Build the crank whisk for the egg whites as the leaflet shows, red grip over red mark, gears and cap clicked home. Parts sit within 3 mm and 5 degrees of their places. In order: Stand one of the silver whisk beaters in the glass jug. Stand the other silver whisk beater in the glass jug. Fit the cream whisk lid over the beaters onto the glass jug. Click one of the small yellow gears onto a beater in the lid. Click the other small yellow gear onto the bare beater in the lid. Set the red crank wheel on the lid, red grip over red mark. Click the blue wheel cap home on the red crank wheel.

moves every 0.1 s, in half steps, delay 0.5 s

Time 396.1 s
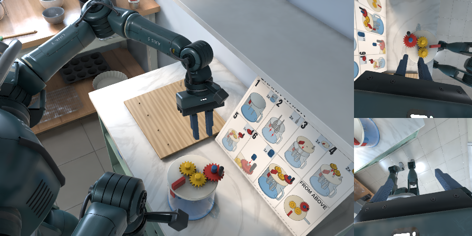C547 R482654304501600500525500403110e459582234 L519663383511594468406499465027e450610442

hold
hold
hold
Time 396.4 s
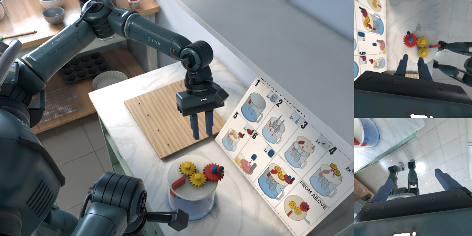C547 R482654304501600500525500403110e459582234 L519663383511594468406499465027e450610442

done
